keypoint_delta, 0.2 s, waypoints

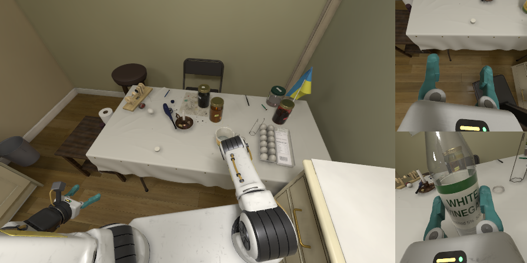R 207 792 504, -13 -5 99, 99 1 13, 60. L -402 599 205, 13 62 78, 93 19 -30, 72. Camera 1629, 0 77 64, 100 0 0

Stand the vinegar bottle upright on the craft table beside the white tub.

R500509499503501500495501499 L500500500500500500500500500
